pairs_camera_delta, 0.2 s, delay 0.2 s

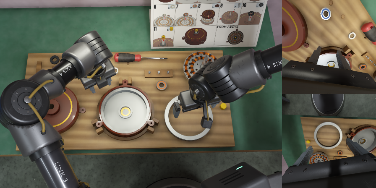R 164 45 951, 0 37 93, -96 26 -10, 110. L -140 -29 1083, 1 37 93, 87 -45 18, 50. Base. Camera 1088, 0 -37 -93

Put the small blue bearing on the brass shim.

R: position x=+0 y=+0 z=+0 | L: position x=-67 y=-57 z=+20 rotation rx=+0.3 ry=+4.0 rz=+11.4 | base forward=+0 left=+0 turn_left=+0.0
